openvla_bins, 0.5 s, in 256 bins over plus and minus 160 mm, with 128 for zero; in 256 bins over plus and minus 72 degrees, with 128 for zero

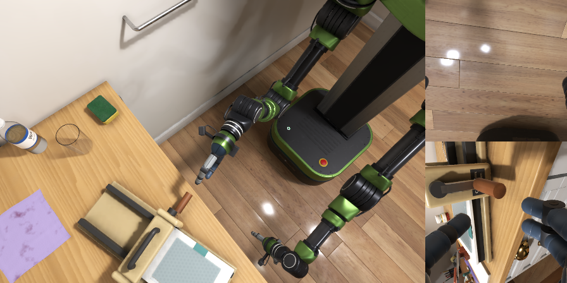R -29 101 771, -50 81 29, 26 -18 95, 49, tips 0 -33 146, 12 32 147, -12 32 147. L 234 467 1152, -5 35 93, -67 -71 23, 126, tips 0 75 145, 12 -74 147, -12 -74 147. Camera 1648, 0 -36 -93

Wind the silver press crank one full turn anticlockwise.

103 165 143 127 130 131 60 128 139 126 128 119 126 128 119 126 128 128 128 128 128 128 255 128 128 128 128 128 128 128 128 128
